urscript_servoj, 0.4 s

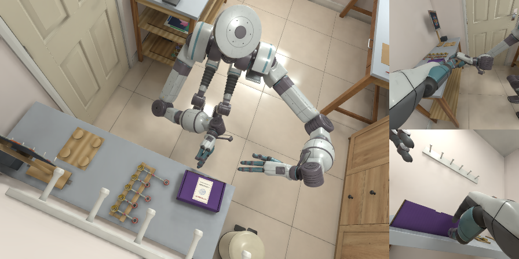R joints 82 15 -57 120 -47 -88 71, 798 30 48, 88 -8 -48, 43 -29 85, 7, tips 21 39 153, 24 78 154, 9 54 93. L joints 119 58 -51 86 120 -98 -27, 727 331 147, -30 -14 -94, -34 94 -3, 35, tips 72 -128 91, 37 -177 120, 6 -190 126. Torso joints 194. Base. Camera 1173 -42 1285, -41 -1 -91, -29 95 12
servoj([1.4225, 0.2692, -0.9879, 2.0915, -0.8202, -1.5373, 1.2363]) # right
rq_move(241) # right
set_thumb([0.021, 0.039, 0.153]) # right
set_index([0.024, 0.078, 0.154]) # right
set_middle([0.009, 0.054, 0.093]) # right
servoj([2.0764, 1.0057, -0.8946, 1.4934, 2.1022, -1.7108, -0.4758]) # left
rq_move(179) # left
set_thumb([0.072, -0.128, 0.091]) # left
set_index([0.037, -0.177, 0.120]) # left
set_middle([0.006, -0.190, 0.126]) # left
set_torso([0.194])
set_base([0.000, 0.000, 0.0000])

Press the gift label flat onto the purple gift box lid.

servoj([1.4129, 0.3168, -0.9590, 2.2787, -0.7910, -1.6314, 1.1253]) # right
rq_move(223) # right
set_thumb([0.021, 0.032, 0.153]) # right
set_index([0.022, 0.084, 0.154]) # right
servoj([2.0770, 1.0045, -0.8953, 1.4920, 2.1012, -1.7121, -0.4758]) # left
rq_move(180) # left
set_thumb([0.073, -0.127, 0.091]) # left
set_index([0.037, -0.176, 0.120]) # left
set_base([0.000, 0.000, 0.0001])
